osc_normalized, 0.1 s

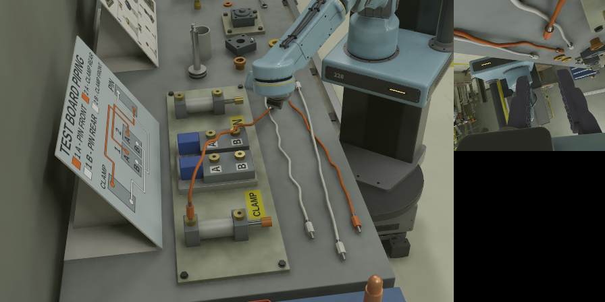R 605 -18 93, -66 -23 -72, 20 -97 13, 29. Base. Camera 1678 540 909, -64 -44 -63, -53 85 -5

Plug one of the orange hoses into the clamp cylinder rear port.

[-0.065, -0.049, -0.054, 0.021, 0.065, 0.029, 0.20, 0.000, 0.000, 0.000]
